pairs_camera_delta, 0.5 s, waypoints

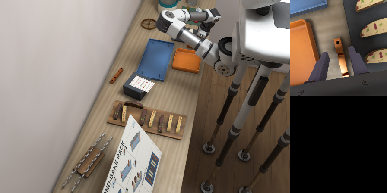R 308 -349 1832, -37 51 78, 27 -74 61, 40. Base. Camera 2107, 2 -63 -77

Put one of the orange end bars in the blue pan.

position x=+18 y=+12 z=+5 rotation rx=-0.2 ry=+0.0 rz=-0.1 | base forward=+0 left=+0 turn_left=+0.0
